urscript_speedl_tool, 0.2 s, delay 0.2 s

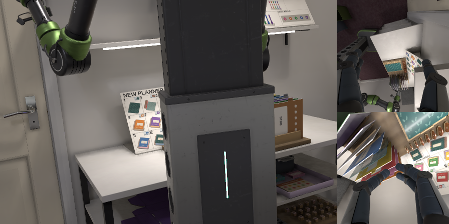R 261 232 1596, 4 94 34, -99 0 10, 13, tips 0 -15 146, 12 14 147, -12 14 147. L -436 6 1388, 21 98 1, -9 1 100, 126, tips 0 75 145, 12 -74 147, -12 -74 147. Base. Camera 1295, -2 21 98, 100 8 0

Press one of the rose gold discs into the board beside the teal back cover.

speedl(in_tool([0.004, -0.010, -0.004, 0.00, 0.00, 0.00]), a=5) # right
rq_move(230) # right
set_thumb([0.000, 0.000, 0.000]) # right
set_index([0.000, 0.000, 0.000]) # right
set_middle([0.000, 0.000, 0.000]) # right
speedl(in_tool([-0.015, -0.010, -0.005, 0.00, 0.00, 0.00]), a=5) # left
rq_move(0) # left
set_thumb([0.000, 0.000, 0.000]) # left
set_index([0.000, 0.000, 0.000]) # left
set_middle([0.000, 0.000, 0.000]) # left
set_base([-0.077, -0.204, 0.49])
